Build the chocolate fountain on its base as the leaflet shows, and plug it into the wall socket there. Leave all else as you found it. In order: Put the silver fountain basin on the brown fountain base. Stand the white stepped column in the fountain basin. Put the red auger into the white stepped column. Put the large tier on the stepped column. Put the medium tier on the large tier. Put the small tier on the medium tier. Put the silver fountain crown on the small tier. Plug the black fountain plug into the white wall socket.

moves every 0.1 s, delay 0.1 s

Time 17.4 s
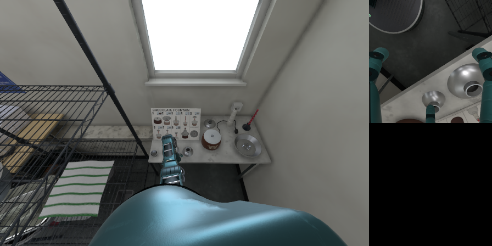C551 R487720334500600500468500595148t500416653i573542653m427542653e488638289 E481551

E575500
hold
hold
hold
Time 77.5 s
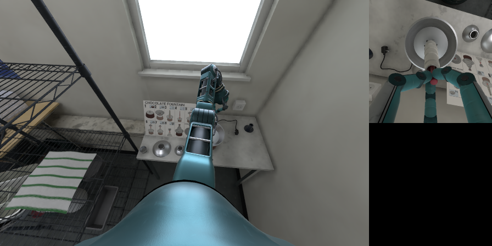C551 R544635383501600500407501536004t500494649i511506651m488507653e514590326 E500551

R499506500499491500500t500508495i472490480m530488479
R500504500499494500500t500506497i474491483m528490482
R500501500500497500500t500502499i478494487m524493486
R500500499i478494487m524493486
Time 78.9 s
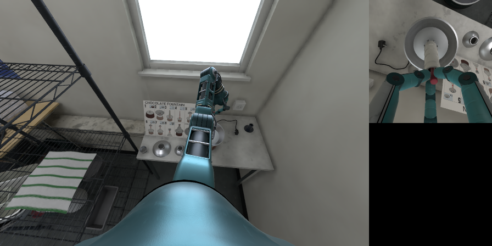C551 R544637382501600500403501525012t500490650i514508652m485509654e513595324 E500551

Rt500491502i505503500m496502499
Ri502501501m498501500
Rt500497501
hold
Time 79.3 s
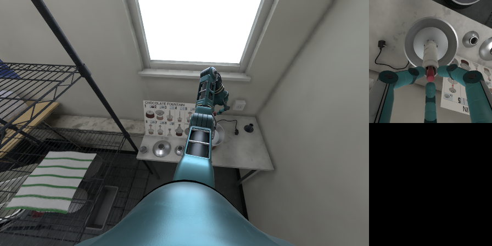C551 R544637382501600500403501525026t500480652i519511652m481511653e513595324 E500551

hold
hold
R500495500
R499489501500499500500t500497500i502501500m498501500
R497482503500497500500t500491500i507504500m493504500
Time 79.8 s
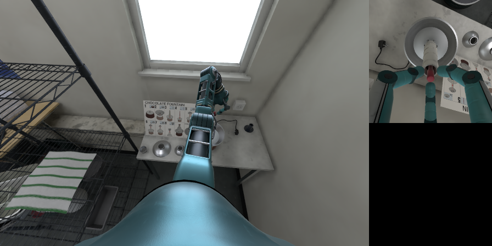C551 R544636382501600500403501525026t500479652i519511652m481511653e513595324 E500551

R493479505500495500500t500486500i512507500m488507500
R486480508501492499500t500483500i515509500m485509500
R480485511501488499500t500485500i514508500m487508500
R475495513501484499500t500491500i509505500
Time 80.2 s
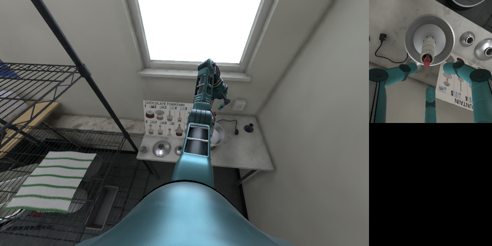C551 R540628385501600501401501515057t500463652i531518652m468518653e511591326 E500551

R471503513501482499500
R468511510500482499500
R466515507500482499500
R464520502500482499500
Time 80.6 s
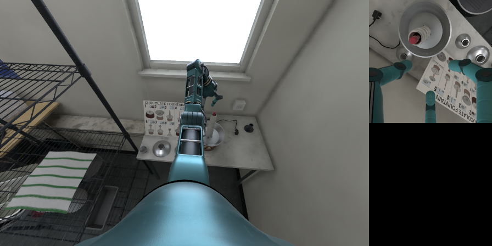C551 R527630390503600501401503489070t500456652i538522652m462522653e504594326 E500551

R463524499500481500500
R462528496500481500500
R462531493500482500500
R461533491499482501500
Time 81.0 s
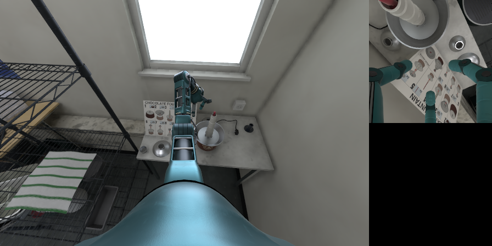C551 R511641390503600502407504462070t500456652i538522652m462522653e496605321 E500551

R461534489499482501500
R461535487499482500500
R462535486499482500500
R461534486499482501500
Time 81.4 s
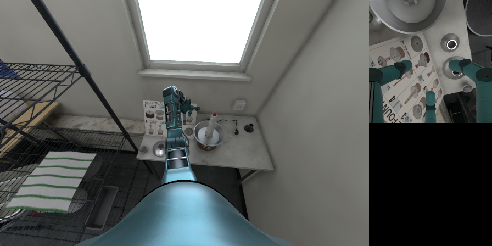C551 R495655385502600501421503439070t500456652i538522652m462522653e489618313 E500551

R461534486499482501500
R462534485500483501500
R462535485500483501500
R462534484500482501500
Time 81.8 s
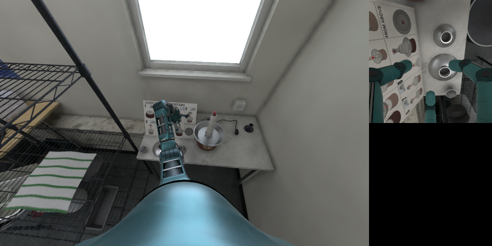C551 R478670379501600500439501421070t500456652i538522652m462522653e483627303 E500551

R462534483500482501500
R463534483500482501500
R463533483500483501500
R467529484500485501500
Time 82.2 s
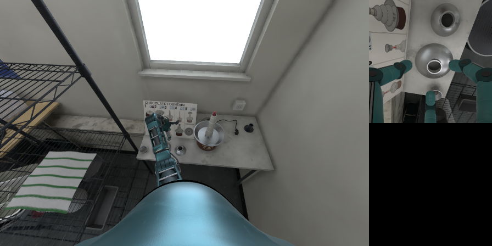C551 R462685372501600500463500407070t500456652i538522652m462522653e479633295 E500551

R473524486500487501500
R481518490500491501500
R489511494500494500500
R495504498
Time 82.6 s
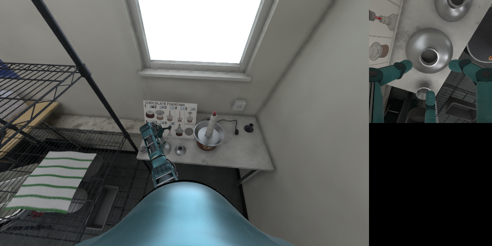C551 R451694367500600500479500402070t500456652i538522652m462522653e476635290 E500551

hold
R500500500
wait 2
R501504501
R501509501
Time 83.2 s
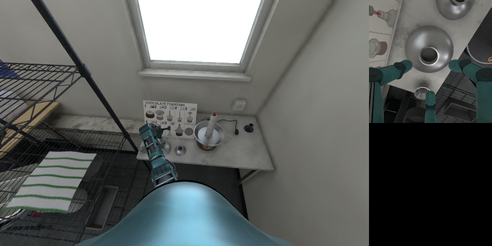C551 R451695366500600500480500402070t500456652i538522652m462522653e476635289 E500551

R502518502
R503526503
R503531504
R502531503
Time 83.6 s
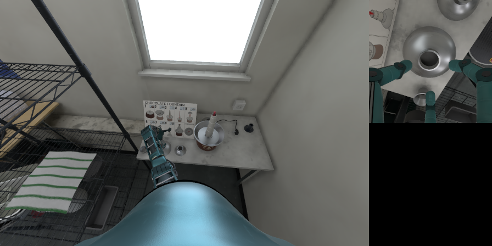C551 R451702367500600500480500402070t500456652i538522652m462522653e476635291 E500551

R502526502
R501519501
R500512500
R500507500
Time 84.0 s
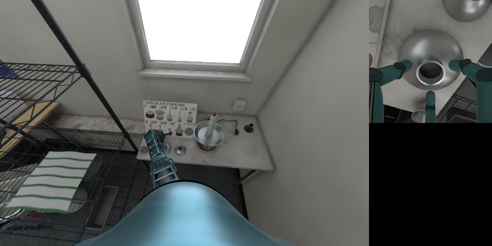C551 R452713368500600500480500402070t500456652i538522652m462522653e474631295 E500551

hold
hold
hold
Rt500503500i498499500m503498500
Rt500505500i496498500m505497500
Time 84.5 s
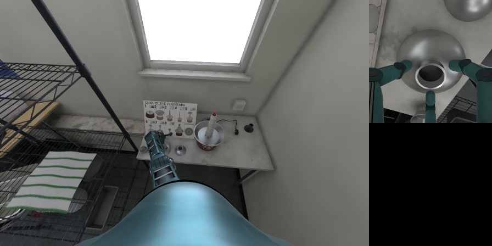C551 R452715368500600500480500402070t500456652i538522652m462522653e474630296 E500551

hold
Rt500505500i496498500m505497500
Rt500505500i496497500m505497500
Rt500505500i496497500m505497500
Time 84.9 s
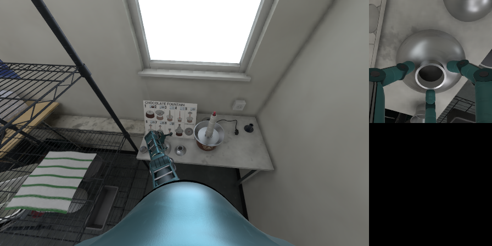C551 R452715368500600500480500402061t500461652i534520652m467519653e474630296 E500551

Rt500505500i496497500m505497500
Rt500505500i496498500m505497500
Rt500501500i496498500m501500499
Rt500503499i496498499m506497498
Rt500510497i488493496m514492495
Rt500516494i481489492m521488491
Rt500517494i479488491m523487490
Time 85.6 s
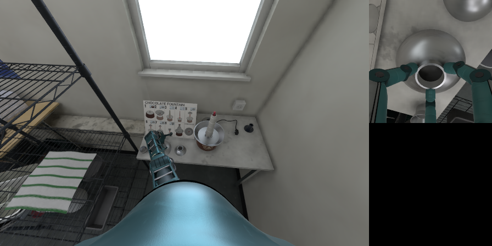C551 R452715368500600500480500402048t500467652i529517652m472516653e474630296 E500551

Rm522487490
R500500500500500501500
hold
hold
R500497500
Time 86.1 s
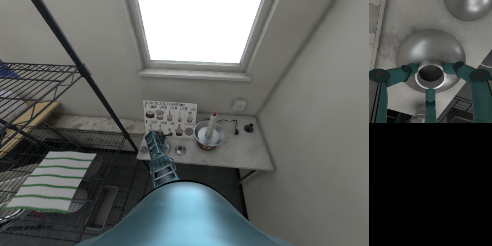C551 R452715368499600500480500402047t500468652i528516652m472516653e474631296 E500551

R500493500
R501484501
R503475502500501499500
R509466503500504499500
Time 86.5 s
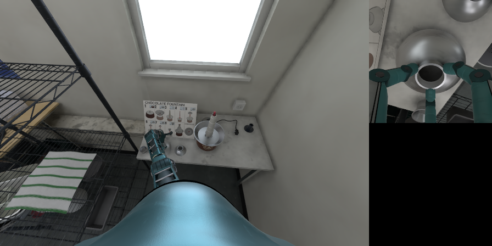C551 R453711368500600500480500402047t500468652i528516652m472516653e475632294 E500551

R515460506500507499500
R522457509500510499500
R527456510499512499500
R530455511499513499500
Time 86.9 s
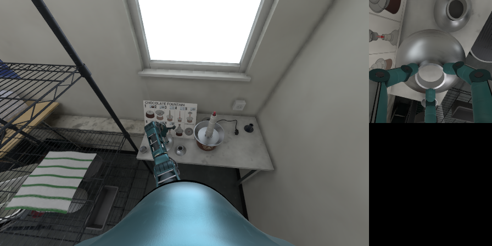C551 R460694371501600500469501405047t500468652i528516652m472516653e478634292 E500551

R531456511499513499500
R532455510500513498500
R531455510500513498500
R531456509500513499500
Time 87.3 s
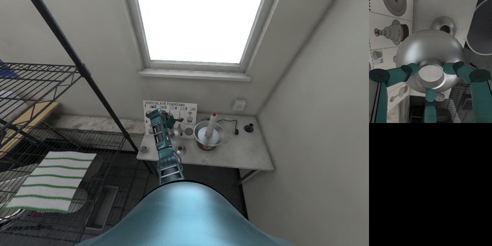C551 R473675375502600500451501413047t500468652i528516652m472516653e481632297 E500551

R531455509500513499500
R532455508500513499500
R532455508500513499500
R532456507500513499500
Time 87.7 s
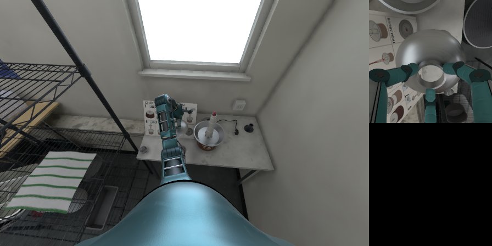C551 R487656378503600500435502424047t500468652i528516652m472516653e485626305 E500551

R532456507500513499500
R533457506500513499500
R534458506500513499500
R537459505500513499500
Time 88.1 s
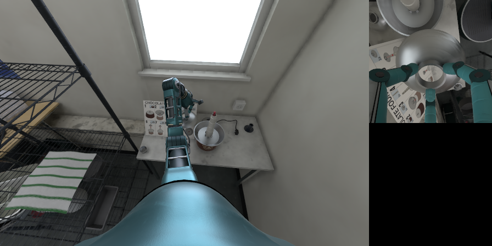C551 R501637381504600499422503438047t500468652i528516652m472516653e489616314 E500551

R540463504501514500500
R544468503501515500500
R546474503500515501500
R549481501500515501500
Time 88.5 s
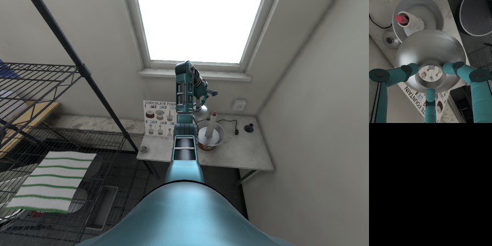C551 R518622383504600500410503456047t500468652i528516652m472516653e498605321 E500551

R551487500501514501500
R545497499501512501500
R537505499501510501500m521486490
R525515499501507501500m521486490
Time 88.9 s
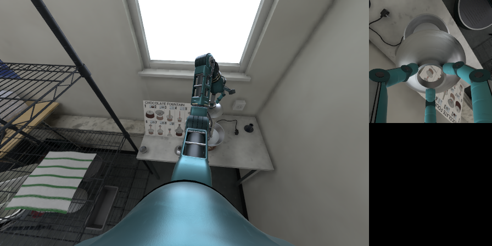C551 R538619383501600499403501474047t500468652i528516652m472516653e509597324 E500551

R513521500m521486490
R504526500500501500500m521486490
R501526500m521486490
R500522499m521486490
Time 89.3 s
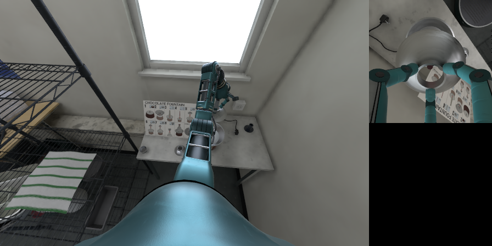C551 R544628383500600500402500479047t500468652i528516652m472516652e514600322 E500551

R500517499m521486490
R500511500m521486490
R500507500m521486490
Rm521486490
